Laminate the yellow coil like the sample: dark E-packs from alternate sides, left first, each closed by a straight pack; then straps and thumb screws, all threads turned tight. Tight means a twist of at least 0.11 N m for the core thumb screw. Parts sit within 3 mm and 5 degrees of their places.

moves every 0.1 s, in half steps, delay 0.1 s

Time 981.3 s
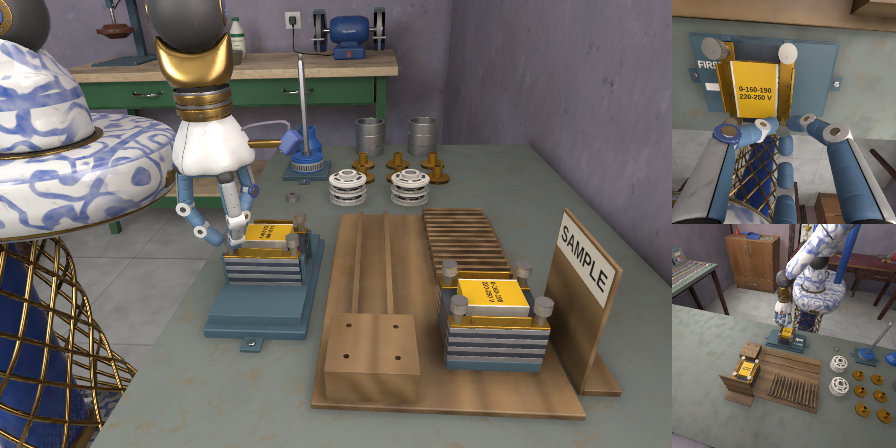C528 R463561369501600500451500413014t500484646i514505646m489509646e448438422

R498498499500424500500m499501499
R498500499500398500500t500499500
R500500500500386500500i501501500m498501500e486480465
R500500500500390500500t500499501i501502500m496500501
R500500500500410500500t500498501i501503501
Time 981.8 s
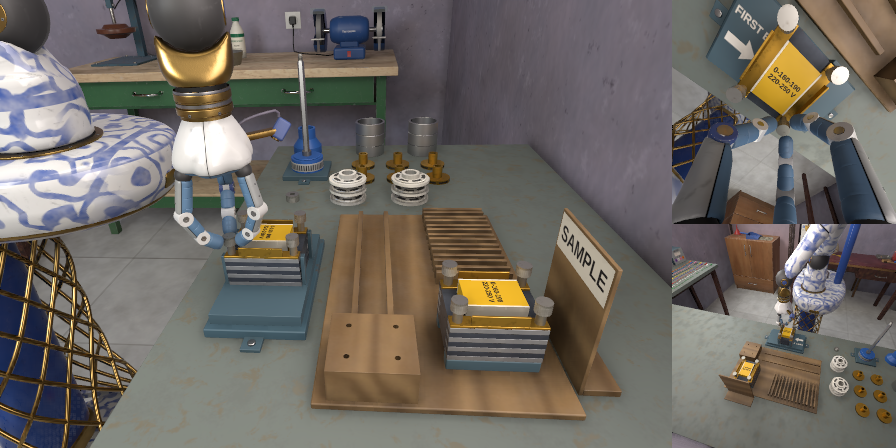C528 R462561369500600500533500406019t500482645i517507646m487510645e444433413

R500500500500438500500t500500501i498501501m499499502
R502500501500468500500t500504501i496500501m502498501
Ri496498500
R500502500t500505500i495497500m504497500
R498502499500504500500i495497500m504497500
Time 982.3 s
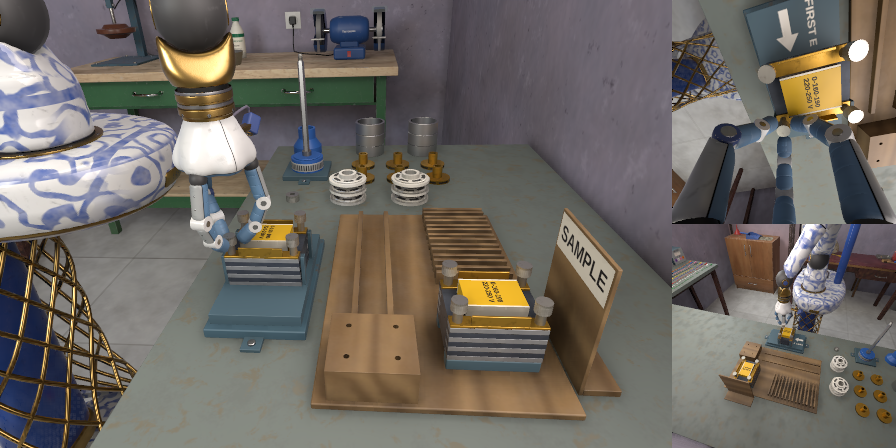C528 R463561369500600500567500426017t500484647i514508647m486509647e442431410

Rt500502499i499500499m500499499
R500502500500504500500t500509495i489494493m510494494
R500502500500504500500t500518490i479488485m519489486
R501500498500504500500t500524485i471483477m528484478
Rt500518490i478487485m520488486
